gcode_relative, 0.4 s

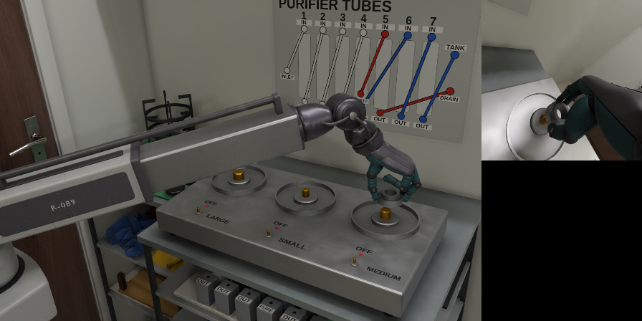R 652 -625 151, 0 1 -100, 50 -87 -1, 44, tips 15 14 122, 24 72 123, 6 74 123, -8 28 65, -17 31 56. Base. Camera -281 -905 706, 73 53 -44, 56 -82 -7

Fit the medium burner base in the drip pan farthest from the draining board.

G91 G1 X-0.6 Y-1.8 Z-10.9 A0.0 B0.0 C0.0 S29.2
